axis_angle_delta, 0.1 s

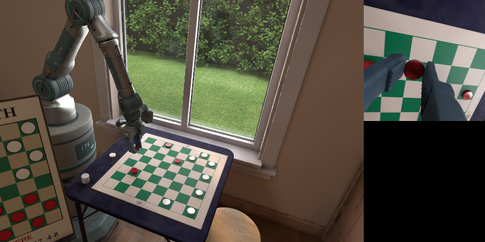R 436 13 786, 2 18 -98, 17 97 18, 29. Base. Camera 856 -853 1484, -21 84 -50, 96 28 7

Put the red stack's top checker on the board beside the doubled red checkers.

position: 2.6 -4.4 -1.0; rotation: -0.37 0.08 -0.93 3.1; gripper: 1.9
base: 0.0 0.0 0.0
